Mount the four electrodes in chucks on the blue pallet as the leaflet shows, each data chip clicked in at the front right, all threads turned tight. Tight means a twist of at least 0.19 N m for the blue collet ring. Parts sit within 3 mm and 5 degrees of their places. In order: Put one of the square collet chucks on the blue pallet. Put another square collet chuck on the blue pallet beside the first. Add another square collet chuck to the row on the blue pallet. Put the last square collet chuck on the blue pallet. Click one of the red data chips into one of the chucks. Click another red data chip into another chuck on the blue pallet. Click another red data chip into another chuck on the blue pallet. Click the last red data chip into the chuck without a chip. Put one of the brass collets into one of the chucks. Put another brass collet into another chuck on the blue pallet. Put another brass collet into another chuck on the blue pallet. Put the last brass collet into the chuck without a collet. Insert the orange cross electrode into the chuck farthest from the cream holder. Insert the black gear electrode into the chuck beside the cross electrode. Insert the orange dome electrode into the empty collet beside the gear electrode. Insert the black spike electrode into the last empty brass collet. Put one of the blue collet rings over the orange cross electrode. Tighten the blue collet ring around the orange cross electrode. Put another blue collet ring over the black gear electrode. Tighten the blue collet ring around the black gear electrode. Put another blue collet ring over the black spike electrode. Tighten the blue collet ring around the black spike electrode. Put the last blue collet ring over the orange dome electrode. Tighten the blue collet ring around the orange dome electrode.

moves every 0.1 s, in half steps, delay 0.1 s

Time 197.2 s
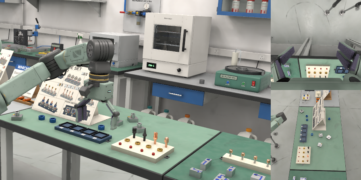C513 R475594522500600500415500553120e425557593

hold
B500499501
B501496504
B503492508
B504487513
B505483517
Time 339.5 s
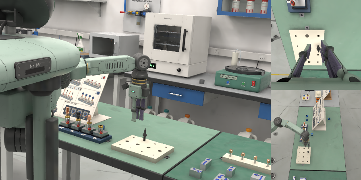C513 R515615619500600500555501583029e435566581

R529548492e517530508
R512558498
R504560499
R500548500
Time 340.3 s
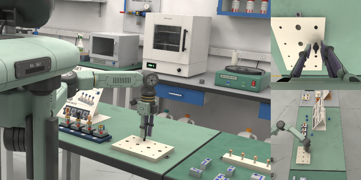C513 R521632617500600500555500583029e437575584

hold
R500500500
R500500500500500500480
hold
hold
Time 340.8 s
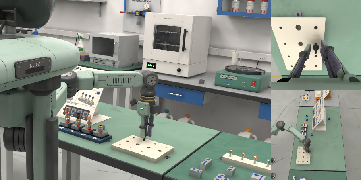C513 R521632617500600500555500583026e437574584

hold
hold
hold
hold
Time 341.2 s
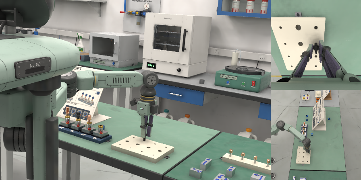C513 R521632617500600500555500583016e437574584

hold
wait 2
R500478500
R498458500
R486450502
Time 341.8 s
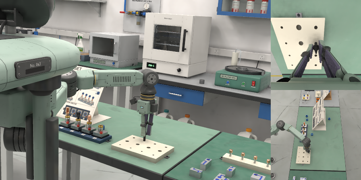C513 R520628617500600500555500583016e437572583

R469454506
R442460513
R421466516
R409468520
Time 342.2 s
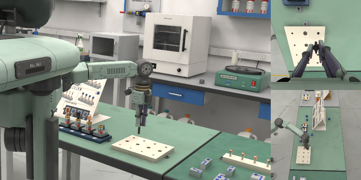C513 R512620619500600500555500583016e431569583

R403466520
R401466519
R401466519
R405474520
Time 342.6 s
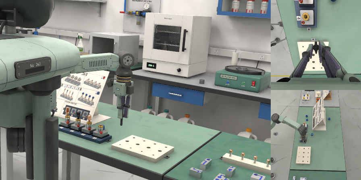C513 R491612623501600500555499583016e414565581

R413486519
R427504517
R442518513
R465526508
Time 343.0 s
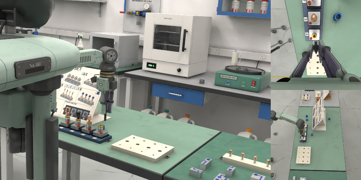C513 R474611627501600500555500583016e400563577

R486526502
R500518500
hold
hold
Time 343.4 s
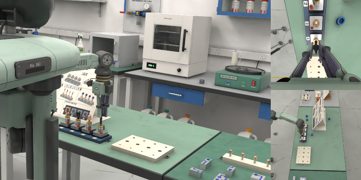C513 R471615627500600500555500583016e396565577

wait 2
R500502500
R500504500
R500508500e499512504
R500510500
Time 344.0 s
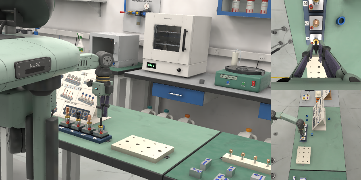C513 R471616627500600500555500583016e396565577

R500512500
R500512500
R500510500
R500510500
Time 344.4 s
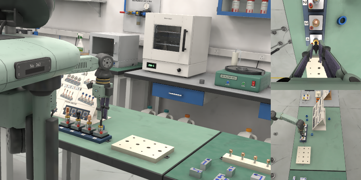C513 R471618627500600500555500583016e396568577

R500510500
R500510500
R500510500
R500512500
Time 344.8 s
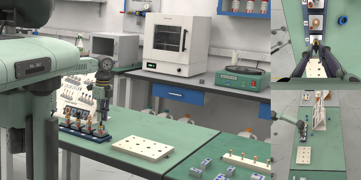C513 R471620627500600500555500583016e396569578

R500512500
R500510500
R500510500
R498508500500500500514
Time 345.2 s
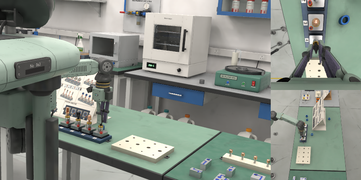C513 R471623627500600500555500583016e396570578

hold
hold
hold
hold
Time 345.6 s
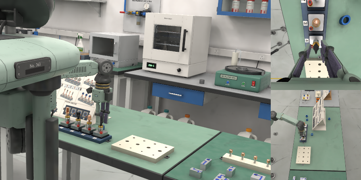C513 R470623627500600500555500583030e395570578

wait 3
R500478500
R500454500
R502438500
R502436500
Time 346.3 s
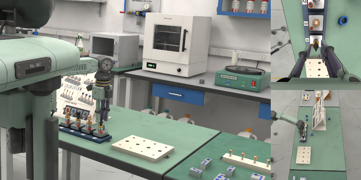C513 R470617627500600500555500583030e396566577

R500448500
R500464498
R500482500
hold
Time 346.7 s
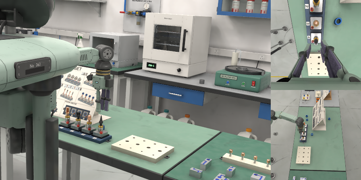C513 R470607627500600500555500583030e398562576

hold
hold
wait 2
B504504500
B510512501
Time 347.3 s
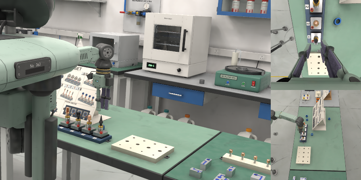C513 R470607627500600500555500583030e398562576

B516521501
B521528501
B525534501
B527538502
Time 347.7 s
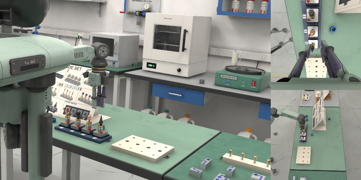C513 R464607637500600500555500584030e392562584

B528538502
B527536502
B524531501
B519526501
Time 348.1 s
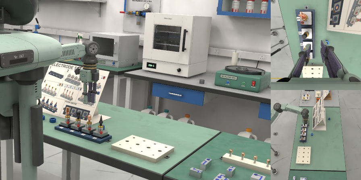C513 R450607656500600500554500584030e378562604

B514520501
B508511500
R502498498
hold
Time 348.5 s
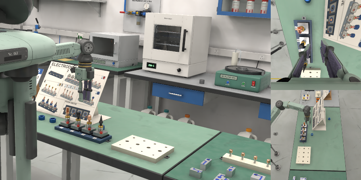C513 R446607662500600500554500584030e374562610

hold
hold
hold
hold
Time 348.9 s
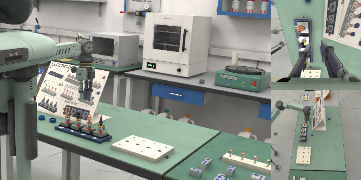C513 R447607662500600500554500584030e375562610

R481504508
R459510517500500500518
R434516526
R421520532
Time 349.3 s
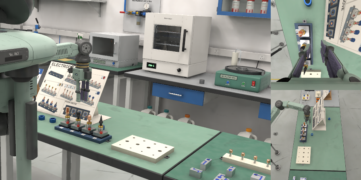C513 R439609665500600500554500584035e370564609

R413528535500498500500
R411534537
R411540535
R413544535
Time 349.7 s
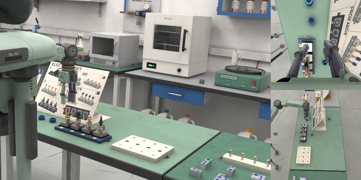C513 R420616673500600500554500584048e361568606

R413546535
R413546535
R417546532500498500500
R421542530
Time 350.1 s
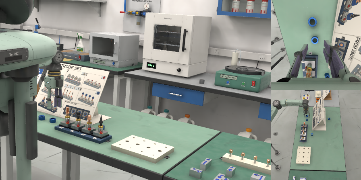C513 R402626680500600499553500585048e354574604

R434536528
R449528522
R466524514
R479522507
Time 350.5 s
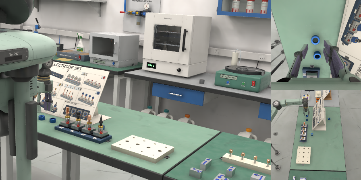C513 R390632684501600499553500585048e352578603

R492514503
hold
hold
hold
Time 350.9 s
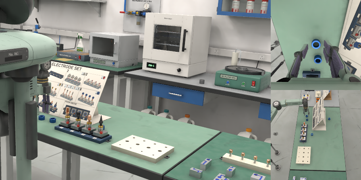C513 R389634685500600499553500585048e351579603

hold
hold
hold
R500500498
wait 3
R500508500
R500518500
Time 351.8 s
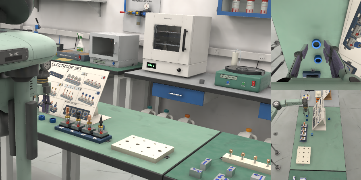C513 R389634684500600499553500585048e351579603

R500526502
R500528502
R500522500
R500514498
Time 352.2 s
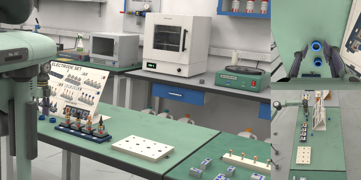C513 R389640685500600499553500585048e351581603

R500506500
R500504500
R500502500500500500473
hold
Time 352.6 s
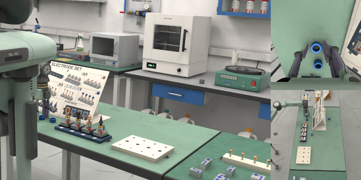C513 R389641685500600499553500585048e351582603

hold
hold
hold
hold
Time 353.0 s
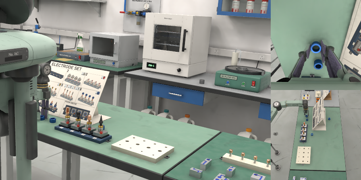C513 R389641685500600499553500585030e351582603

hold
hold
hold
hold
R500476500
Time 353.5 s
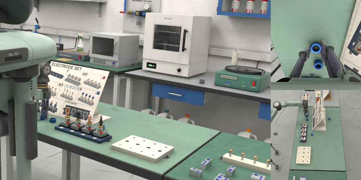C513 R389641685500600499553500585030e351582603

R504454499500498500500
R520444486500490500500
R536446472500482500500
R554442459500474500500e497470490
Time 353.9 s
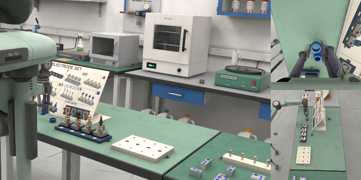C513 R392632683500600500549500587030e351578603

R565438450500470500500
R574434445500466500500
R571436447498466500500
R569438446498468500500
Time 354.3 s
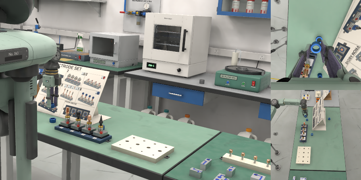C513 R408617671500600501524499597030e352567600

R567442448498468500500
R565456452498470500500
R560476457498472498500
R554500461498474498500
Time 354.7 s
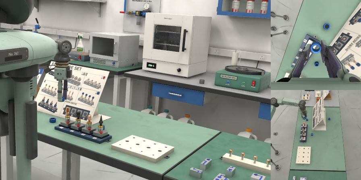C513 R420608661500600500505500600030e355561599

R547518466498478500500
R529528478500486500500
R511528491
R500516500
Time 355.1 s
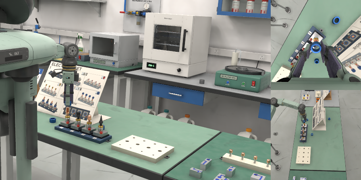C513 R428612655500600500491500600030e357559600

hold
R500500500
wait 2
R500502500
R500506500
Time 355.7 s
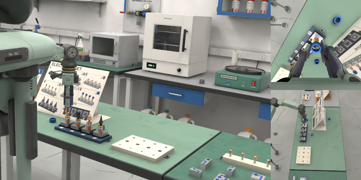C513 R428613655500600500491500600030e357560600

R498510500
R498510500
R500510500
R500510500
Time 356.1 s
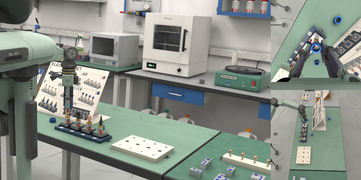C513 R428615655500600500491500600030e356560600

R500512500
R500512500
R500510500
R500510500
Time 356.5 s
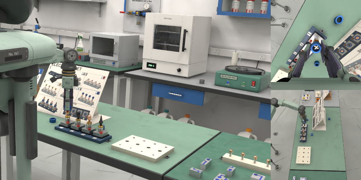C513 R428617655500600500491500600030e356561600

R500510500
R500510500
R500512500
R500512500
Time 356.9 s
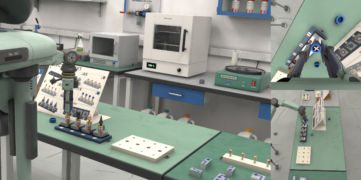C513 R428620655500600500491500600030e356562600

R500512500
R500510500
R500510500
R500510500
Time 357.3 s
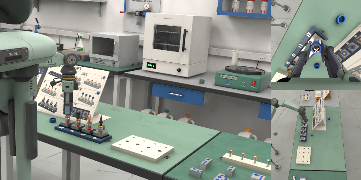C513 R428622655500600500491500600030e356563601

R500510500e498512504
R500510500
R502510500
R500512500
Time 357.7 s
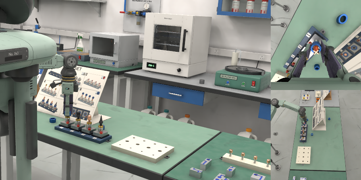C513 R428624655500600500491500600030e355565601

R500512500
R500510500
R500510500
R500510500
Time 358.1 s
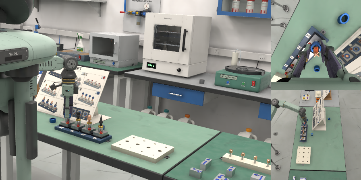C513 R428626655500600500491500600030e355566602

R500506500
hold
hold
R500504498500546500500
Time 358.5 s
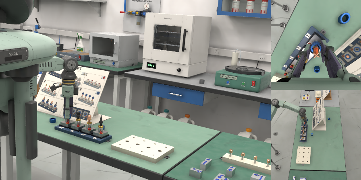C513 R428627655500600500491500600030e355566602

R500504500500592500500
R500504500500612500500
R500504500500612500500
R500504500500616500500
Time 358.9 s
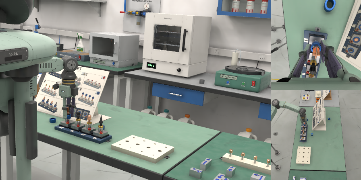C513 R428627655500600500561500579030e354571603

R500504500500614500500
R500504500500612500500e499530508
R500504500500614500500
R500504500500614500500
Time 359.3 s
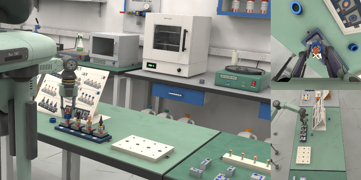C513 R428627655500600500600500508030e354576604

R500504500500614500500
R500504500500614500500
R500504500500614500500
R500504500500614500500
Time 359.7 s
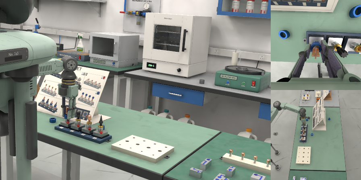C513 R428628655500600500574500432030e354580605

R500504500500614500500
R502504500500616500500
R502504500500616500500e502494500
R500504500500612500500
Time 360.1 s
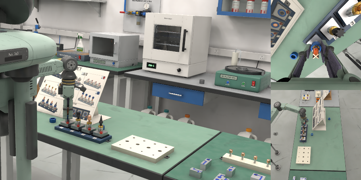C513 R428628655500600500499500400030e354581605

R500504500500612500500
R500504500500614500500
R502504500500614500500
R502504500500614500500e500502500
